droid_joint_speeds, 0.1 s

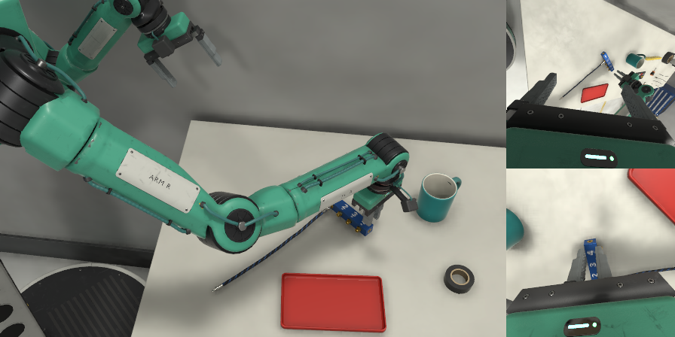R joints 37 33 -23 54 40 -85 82, 654 -500 67, -1 0 -100, -100 -9 1, 17. L joints 24 -8 -43 120 14 -109 103, 462 -107 335, 35 -41 -85, 65 -55 53, 110. Torso joints 888. Camera -45 -996 1214, 38 52 -77, 79 -61 -1

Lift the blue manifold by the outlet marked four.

[0.00, 0.00, 0.00, 0.00, 0.00, 0.00, 0.00, 0.58, 0.00, 0.00, 0.00, 0.00, 0.00, 0.00, 0.00, 0.00, 0.000]
